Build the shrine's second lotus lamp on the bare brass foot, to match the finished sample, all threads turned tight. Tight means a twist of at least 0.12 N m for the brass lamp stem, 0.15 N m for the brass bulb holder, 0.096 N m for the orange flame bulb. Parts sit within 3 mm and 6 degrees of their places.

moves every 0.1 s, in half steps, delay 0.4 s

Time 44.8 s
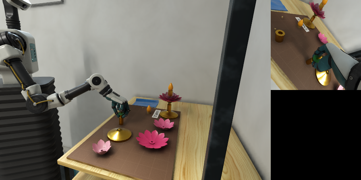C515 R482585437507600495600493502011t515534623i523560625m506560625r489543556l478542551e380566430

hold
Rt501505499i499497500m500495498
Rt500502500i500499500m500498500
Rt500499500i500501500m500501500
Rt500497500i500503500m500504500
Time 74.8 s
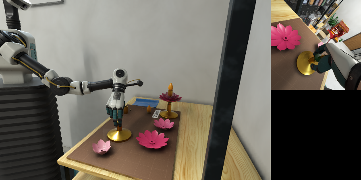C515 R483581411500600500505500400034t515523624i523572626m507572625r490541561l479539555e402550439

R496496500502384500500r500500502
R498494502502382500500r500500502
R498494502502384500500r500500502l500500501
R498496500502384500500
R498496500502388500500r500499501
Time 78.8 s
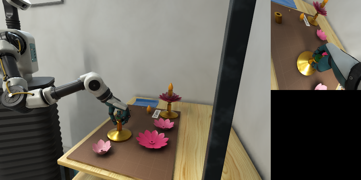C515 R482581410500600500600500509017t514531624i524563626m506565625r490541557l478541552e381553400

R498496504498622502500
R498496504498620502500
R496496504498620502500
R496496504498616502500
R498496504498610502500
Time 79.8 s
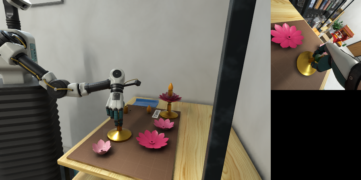C515 R483582410501600500485500401017t516530624i524563626m506563625r490543556l478542551e406545441

R496496504500522500500
hold
hold
R496496504500498500500i499494498
R496496504500494500500t500504499i499497499m500498499
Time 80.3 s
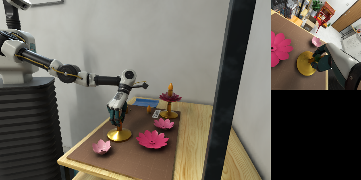C515 R483582410500600500447500415017t515530624i524562625m506563625r490543556l478542551e416528444

R496496504500484500500t500499500i500501500m500501500
R496496504500464500500t500497500i500502500m500502500
R494496502500446500500t500495500i500504500m500504500
R494496502500436500500t500494500i500507500m500506500r500498502l500499501
R496496500500426500500i500507499m500506500r500499504l501497503
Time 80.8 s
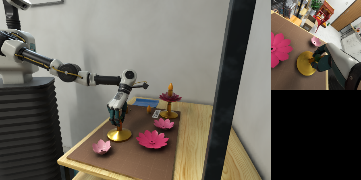C515 R483582410500600500451500413019t516530624i524564626m506564625r490543556l478542551e415530444

R496496500500410500500i500504500m500503500r500498507l501498505
R496496500500396500500i500501500l501499503
R494498502500386500500t500499500i500499500r500500504l500500502
R496496500500384498500r500500502l500500502
R496496500500384498500i500499500r500500502
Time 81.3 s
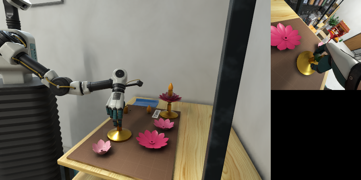C515 R483582411500600501505501400033t515524624i524572625m506571625r490541560l478539554e402550439

R496494500500384500500r500500502
R496496502500384500500r500500502l501500502
R498496502502384500500
R498496500502382500500r500499501
R498494500502386500500l500500501
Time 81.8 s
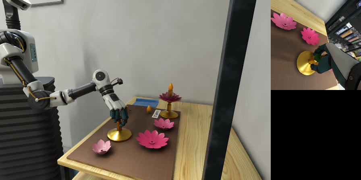C515 R482582410499600499590500456033t515523624i524571625m506571625r490541565l478539557e385560419

R498496498504392500500
R500494500504398500500
R500494498502400500500
R502494498502400500500
R500494500502410500500
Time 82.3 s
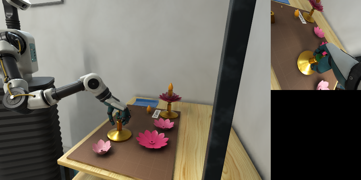C515 R482582410499600499592501540033t515523624i524571625m506571625r490540566l479539559e383550398

R500494502502422500500
R498496502500434500500
R496494502500442500500
R494494504500462500500
hold
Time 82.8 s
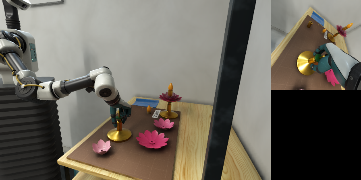C515 R482582410500600500538500592033t515523624i524571625m506571625r490540566l478539559e399539404

hold
hold
R496496500i500498500m500499500
Rt500510500i500489500m500489500
Rt500504500i500498500m500498500
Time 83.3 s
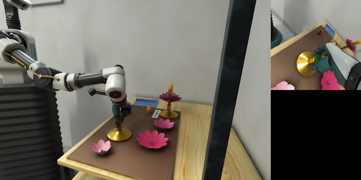C515 R482582410500600500511500599033t515523624i524571625m506571625r490540566l478539559e408531411

Rt500504500i500495500m500496500
Rt500501500i500496500
Rt500503499i499495499m500496499
Rt500508498i499495498m500495498r500500497l501501498
hold
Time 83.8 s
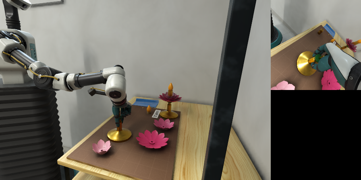C515 R482582410500600500511500599023t515528624i524565626m506566625r490540566l478539559e408531411

Rm500496499r500500497l501500497
R496494502500516500500r500500497l500500498
R496494500500538500500l500500498
R496496500500554500500r500500497l500500498
R496496502500562498500t501507498i499496499r500500497l501501498
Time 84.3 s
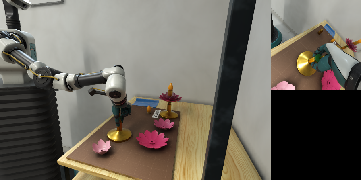C515 R482582410500600500512500599019t515530624i524563625m506564625r490540563l479539557e408531411

R496496502500574498500t501508498i499495499m500495498l501501498
R496496502500588500500t501509498i499494499r500501497l500501498
R496496502500596500500t501508498i499495499l500500498
R496496502500598500500t502509498i499495499m500494498l500500498
R496496502500600498500r500501499l500501498
